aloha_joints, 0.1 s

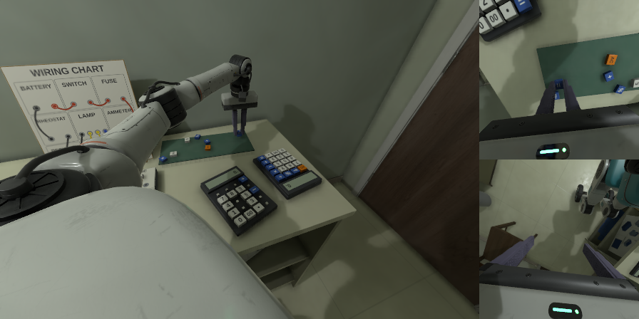R joints 12 128 16 99 -46 108 -162, 300 -410 325, 0 0 -100, 0 100 0, 128. L joints 83 53 -69 47 -108 95 -125, 555 556 45, 4 8 -100, -89 46 0, 20. Torso joints 257. Base. Head 49 40. Camera 126 64 436, 51 57 -64, 75 -66 0
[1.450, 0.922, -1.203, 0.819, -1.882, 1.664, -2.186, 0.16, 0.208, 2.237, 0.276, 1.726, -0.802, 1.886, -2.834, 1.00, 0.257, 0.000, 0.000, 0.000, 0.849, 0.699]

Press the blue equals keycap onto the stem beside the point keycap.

[1.433, 0.983, -1.183, 1.030, -1.861, 1.740, -1.857, 0.00, 0.208, 2.237, 0.276, 1.725, -0.802, 1.886, -2.834, 1.00, 0.257, 0.000, 0.000, 0.000, 0.849, 0.699]
